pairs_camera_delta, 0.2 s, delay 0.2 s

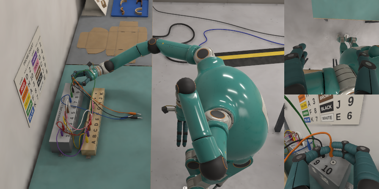R -389 -73 1987, -82 39 -41, -57 -56 60, 3, tips 0 -11 130, 12 8 131, -12 9 131. L 159 143 1451, 0 72 69, 4 -69 72, 126, tips 0 75 145, 12 -74 147, -12 -74 147. Base. Camera 1449, 0 -73 -69

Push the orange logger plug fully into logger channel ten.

R: position x=-2 y=+4 z=+5 rotation rx=+0.4 ry=-1.2 rz=+1.3 grip=-3 thumb thumb_x=+0 thumb_y=+20 thumb_z=-16 index index_x=+0 index_y=-16 index_z=-11 middle middle_x=+0 middle_y=-17 middle_z=-11 | L: position x=+0 y=+0 z=+0 | base forward=+0 left=+0 turn_left=+0.0
